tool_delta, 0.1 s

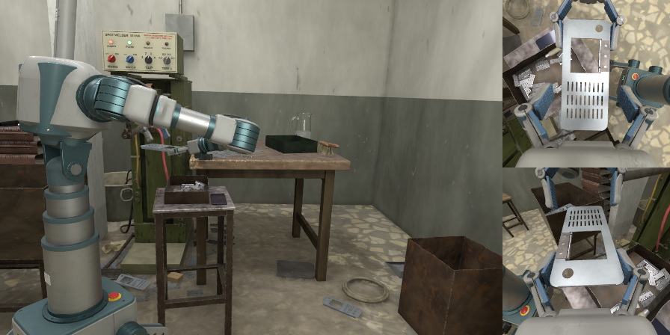R -299 244 1375, -88 28 39, 41 0 91, 85. L -374 204 1406, 49 85 -21, -41 1 -91, 96. Base. Camera 1106, 1 22 98, 100 -3 0

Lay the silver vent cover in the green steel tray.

R500500500500500500490 L500500504 B500500500
